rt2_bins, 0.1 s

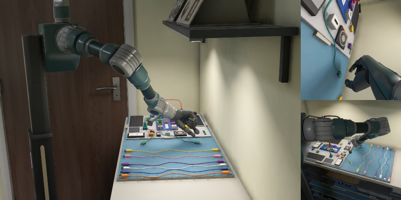R 549 -369 61, 46 -58 -67, 78 62 0, 13, tips 15 27 125, 15 67 126, 6 43 74, -10 40 66, -21 39 60. Camera -209 -1780 593, 35 91 -23, 93 -37 -3

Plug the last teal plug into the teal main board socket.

0 128 128 128 128 128 128 219 128 128 128 128 128 128 128 128 128 128 128 128 128 128 128
